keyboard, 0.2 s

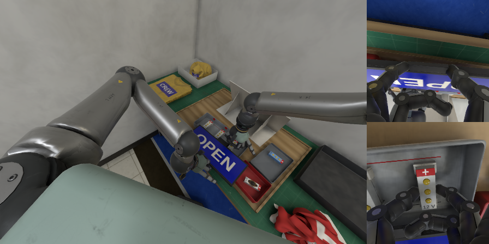R 281 623 316, 4 100 -6, 66 -8 -75, 21, tips 0 -21 143, 23 104 128, 0 18 148, -23 -22 97. L 94 591 213, 42 85 31, -64 3 77, 56, tips 0 37 145, 23 -104 128, 0 -36 148, -23 22 97. Base. Camera 663, 0 80 61, 100 0 0

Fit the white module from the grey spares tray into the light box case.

R> z17 thumb 0 -13 2 middle 0 12 2 L> x15
